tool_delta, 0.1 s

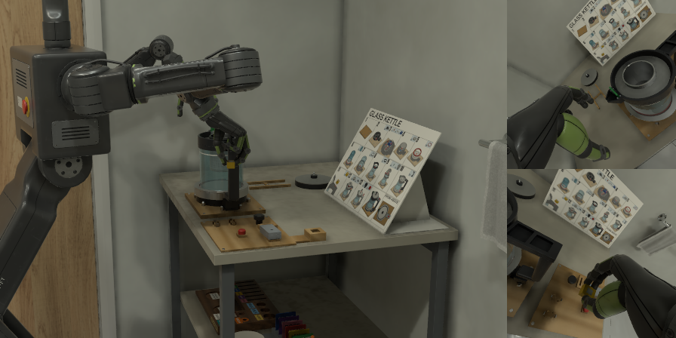R -60 443 1880, -1 100 0, 99 1 13, 15, tips 15 33 124, 24 63 125, 7 62 125, -10 43 56, -22 42 51. L -176 374 2227, -3 100 1, -99 -3 -14, 82, tips 15 2 125, 24 -96 125, 6 -95 126, -10 -40 66, -21 -39 59. Base. Camera 623, 0 24 97, 100 0 0

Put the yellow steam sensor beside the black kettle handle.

R539505462500501492485t502515496i499493498m500493497r500499500l501499500 L500500501500500500499t500500500i500500500m500500500r500500500l500500500 B500500500
